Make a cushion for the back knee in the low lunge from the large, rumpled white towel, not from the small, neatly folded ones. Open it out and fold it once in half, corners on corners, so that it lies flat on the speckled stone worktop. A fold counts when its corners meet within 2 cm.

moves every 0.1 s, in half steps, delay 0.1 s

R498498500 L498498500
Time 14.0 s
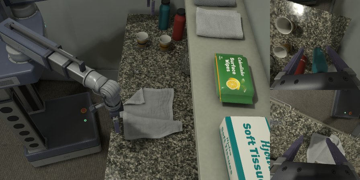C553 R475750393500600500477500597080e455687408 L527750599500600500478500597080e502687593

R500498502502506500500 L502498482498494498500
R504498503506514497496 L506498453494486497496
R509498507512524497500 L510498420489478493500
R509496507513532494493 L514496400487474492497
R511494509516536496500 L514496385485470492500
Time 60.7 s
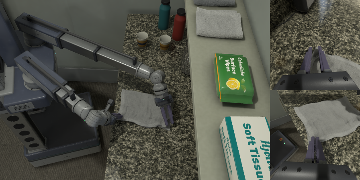C553 R478785425544572553576500435013e431739409 L541782409524568431406500467029e503739466

R490452483520500481523 L483464522481494494515
R487460477516500486500 L479468527485494494500
R485466480513500488514 L479474527487494496504
R486472482511498491500 L483478524489494495500
R488478485509500493506 L484482520492494497500
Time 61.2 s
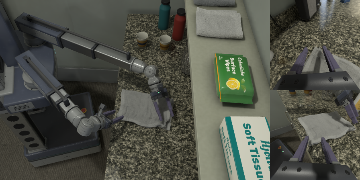C553 R476776420553558562576500435049e426739400 L537775414530557424407500464052e495739475

R490482487507500495500 L488484518494496497500
R493486491 L490488513494496499500
R495492495502500498500 L495492509
L497494504498500500503
R500496502
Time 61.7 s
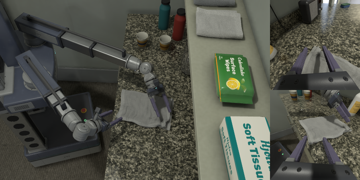C553 R474773418555553565576500435055e424739397 L534773417533553422408500460052e492739478

L500498502
hold
hold
hold
R503502506498500502491 L500500496502504500497
R505506511496500502477 L501502488502510500496
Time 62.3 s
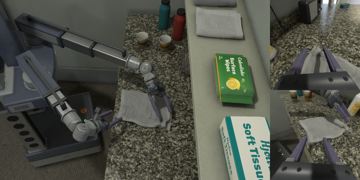C553 R474773418555553565576500435055e425739398 L534773417533553422408500461055e492739477

R508510517495500505500 L504504479504516501500
R510512519493500505462 L505506475504520501497
R513516521493500507500 L505508473506522501500
R513520523491500507466 L505512471506522501497
R513526523487500512500 L505516471510522503500
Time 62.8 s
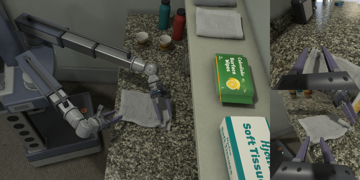C553 R476776421552558562577500436027e428739403 L535775411521557420403500474045e501739473

R511532521483500512500 L505522471514520502497
R508538515480500517500 L504528479519514504500
R503542510478500517500 L501532488521506504497
R502540504480500517500 L500532496521502504500
R500532502482500514500 L498528500518500502497
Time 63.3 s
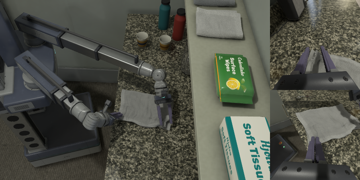C553 R479785425544573553577500436003e433739410 L536781406511567427401500486039e508739464

R500524502485500512500 L500522502514500502500
R498514502489500509500 L500514500512500503497
R498506502495500505497 L500506502
L500500500502500500497
L500500502
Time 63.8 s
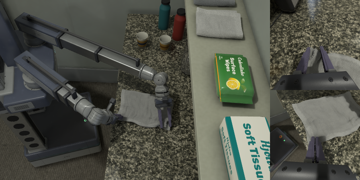C553 R479789425539580546577500436003e435739413 L536786405509574433401500486030e509739460

R500500502498500500506
R500500500
L500498502
hold
hold
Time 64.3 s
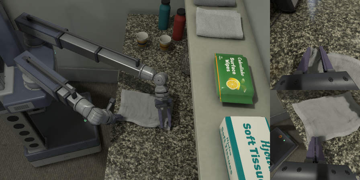C553 R479789425539580546577499436002e435739413 L536786405510574433401500486030e509739460

hold
L498498502500500500494
L494500503
L492500503
L490498501500500500494
L492498501
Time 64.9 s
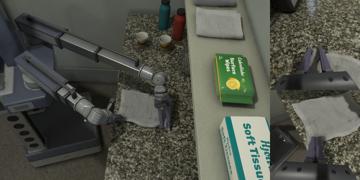C553 R479789425539580546577499436002e435739413 L535786406510574434401500486020e507739460

L492498501500500500494
hold
L496498502500500500495
hold
L498498502500500500497
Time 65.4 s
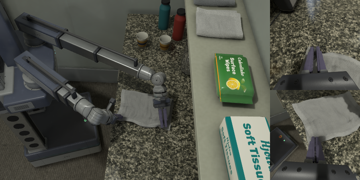C553 R479789425539580546577499436002e435739413 L534786406510574434401500486008e506739460

hold
L500498500500500500497
hold
hold
L500498502500500500504
hold
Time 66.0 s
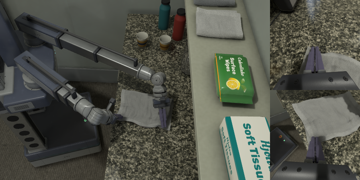C553 R479789425539580546577499436002e435739413 L534786406510574434401500486002e506739460

L506498501500496500500
L512498501500492500500
L516496500498490500500
L516496500498488500500
L516496502498488500500
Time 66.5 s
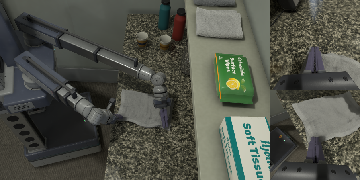C553 R479789425539580546577499436002e435739413 L536786406513574434402500480002e506739460

L516496500498490500500
L512496501500492498500
L510498501500494498500
L504498501
hold
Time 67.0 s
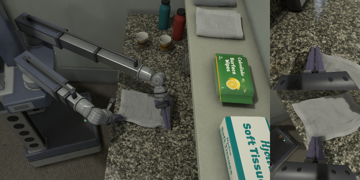C553 R479789425539580546577499436002e435739413 L539785405518573434403500474002e506739460

hold
L506498497500496500500
L511498495500494500500
L515498492500492500500
L515500494500492500500
L511500495500492500500
L510500497500494500500
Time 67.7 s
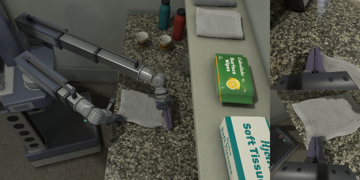C553 R479789425539580546577499436002e435739413 L542785404521574436405500470002e507739457

L506498497500496500500
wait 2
L500498502
hold
L502498502500496500500
L506500501500492500500
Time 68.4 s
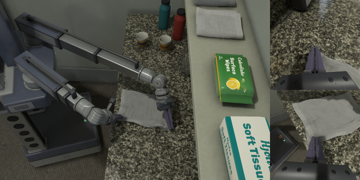C553 R479789425539580546577499436002e435739413 L542786403522574436405500467002e507739457

L508500499502490500500
L510500499502490500500
L508500499500492500500
hold
L502498502500498500500
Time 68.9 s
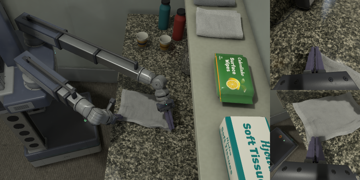C553 R479789425539580546577499436002e435739413 L544786403526574438408500461002e507739455

hold
hold
L504498501500494500500
L508498501500488500500
L508498501500486500500
L508498501500488500500
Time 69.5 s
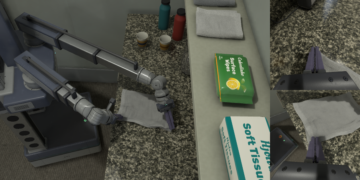C553 R479789425539580546577499436002e435739413 L545786403528575440410500457002e506739454

L506498501500492500500
hold
hold
hold
L498500500
L494500499502500500500
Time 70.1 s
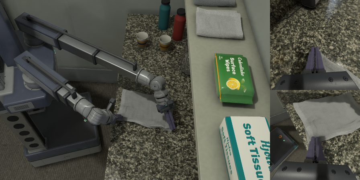C553 R479789425539580546577499436003e435739413 L545786403531575441412500453002e505739454

L492502499
L492502499502500500516
L492502499
L494500499502500500500
L500500500
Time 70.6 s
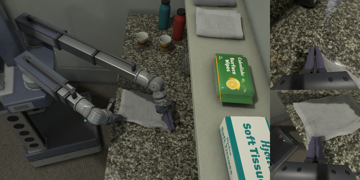C553 R479789425539580546577499436002e435739413 L543787402531576443412500453014e503739452

L506498501
L508498503
L508498503
L506498503
hold
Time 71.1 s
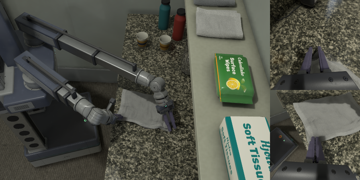C553 R479789425539580546577499436002e435739413 L545787403531576443412501453018e505739452

hold
hold
R500488502506500497500 L498486502492500497504
R498476500513500490510 L498472502485500494514
R498460500520500483500 L497460506476500489500
R496448499526500479525 L493452511474500487523
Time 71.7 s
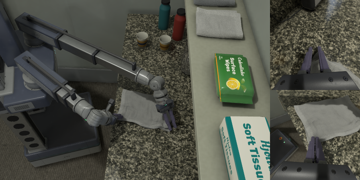C553 R479786425543574551576500436003e433739410 L545784403533570437412500453024e503739456

R493446491526500479500 L486452520476498487500
R488450483520500481532 L477458529480498488514
R485460480516500486500 L474468531485500492500
R483468480513500490523 L472474532489500493505
R486474482509500493500 L477480527491500495500
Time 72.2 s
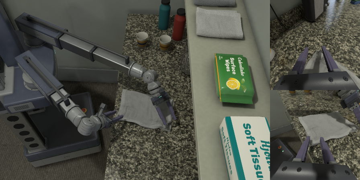C553 R476776421552559562576500436044e427739402 L540775409539557428412500453052e494739467

R488478483507500493511 L479482525494500497500
R491480489505500495500 L484486520494500499500
R493484491505500495500 L486488516496500499500
L491492509
L497496506498500498503
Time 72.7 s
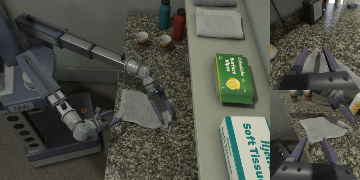C553 R474773418555553565576500435055e424739398 L536773412540554426412500453052e490739472

R500498502
L500498502
hold
hold
hold
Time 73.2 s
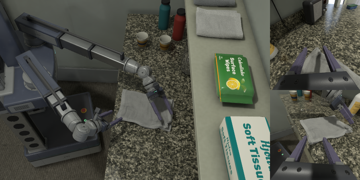C553 R474773418555553565576500435055e424739397 L536773413540553425412500453055e490739472

hold
R514496498500498500492 L500498500500502500497
R530496496500496500479 L502498500502502500494
R547498492500494500500 L502500498502504500500
R555498489498494500464 L503500496502504502494
R565498488498494500500 L503500496500506502494
R573498487498494500469 L503500496502506502494
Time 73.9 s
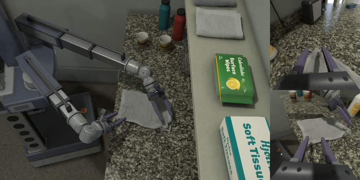C553 R483773416552553567579500438034e435739393 L537773412538554425411500455044e492739471

R583500486500492500500 L503502494502506500494
R593500485498488502486 L505502489502508502494
R601502486498486502500 L506504487504510501500
R607506487496484502500 L508506487504512501500
R610512491492482503500 L508508485506514503500
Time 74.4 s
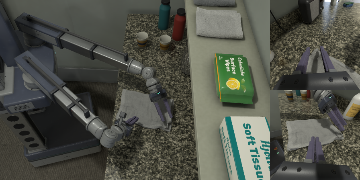C553 R504774412545554571584500446002e460739385 L538775409533556424408500461035e497739469

R606520493487482506500 L508508485506514503497
R590532495481484508500 L506508487506512503500
R570542497475488511500 L505504489504510501500
R540544499473492513500 L501500494
R516542500473498513500 L500498498502504500500
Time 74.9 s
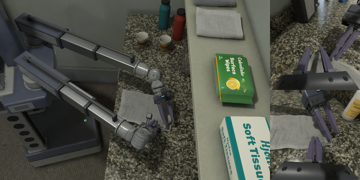C553 R526781410532566568590500457002e487739384 L540777406524560423405500470032e503739466

R502534500477500511500
R498528502479500509500
R498520502485500506500
R498512500489500505500
R500506500
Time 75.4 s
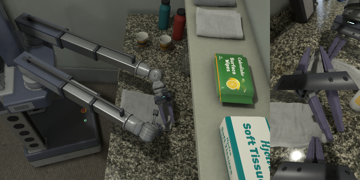C553 R527789410526579556591500458002e490739390 L540777406523560424404500471032e504739466

hold
R500500500498500500500
hold
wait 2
R500488502506500497500
R496474500515500492500 L498498502
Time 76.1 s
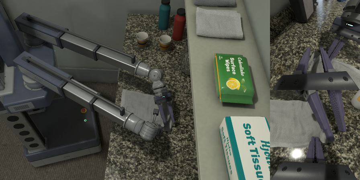C553 R527789410526579556591500458002e490739390 L540777406523560424404500471032e504739466

R486462502523500489500 L492498503500504500500
R474460501521500489500 L488496503500508500500
R468480502510500497500 L486496502500510500500
R472506503494500503500 L488498499502508500500
R482522502483500508500 L492498499502506500500
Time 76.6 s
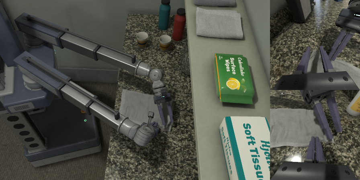C553 R522785410529572563591500458002e483739386 L538777406520560423403500476032e504739467

R490526501481500508500 L494498501
R498520500483500508500 L496496502500502502500
R498514502487500506500
L498496502
hold
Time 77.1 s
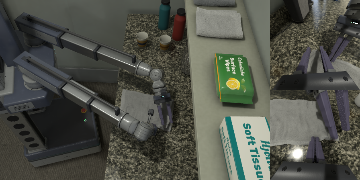C553 R521790410525580554591500458002e484739391 L537777405518561423403500477032e504739467

R500498500
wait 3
L499510492506504501497
R500500502 L498522486514508502497
R500500502498500500500 L498530484519506504500
L499530494521502504500
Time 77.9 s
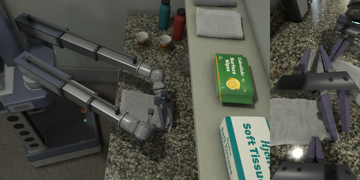C553 R521790410525580554591500458002e484739391 L537780404515565426402500481032e506739462

L500526500517500504500
R500500502 L500518502512500503494
L496510502506500501500
L492504501504500500494
L492500501
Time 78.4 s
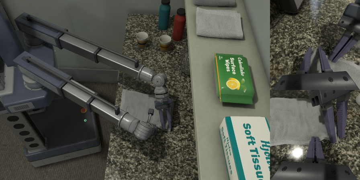C553 R521790410525580554591500458002e484739391 L537785403513573433402500481018e507739458

L492498499500500500494
L492498501
L494498501500500500497
L496498500
L496498500500500500497
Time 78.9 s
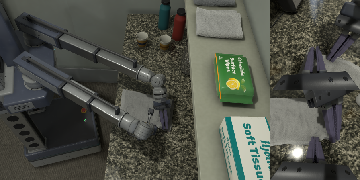C553 R521790410525580554591500458002e484739391 L535785403513573433402500481006e505739458

hold
hold
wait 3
L502498502
hold
hold
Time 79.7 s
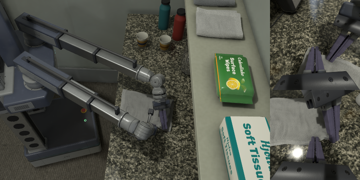C553 R521790410525580554591500458002e484739391 L535785403513573433402500481002e505739458

hold
L506498501500492500500
L514500500502484500500
L520502500502476502500
L524504499504472501500
L522504499504470501500
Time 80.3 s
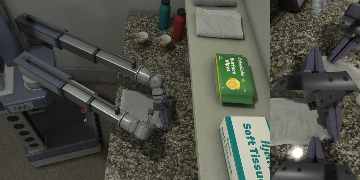C553 R521790410525580554591500458002e484739391 L537786403520574436404500470002e504739456

L518506500506472501500
L514506500506476501500
L510508499506480503500
L508506499506484503500
L506506499504488503500
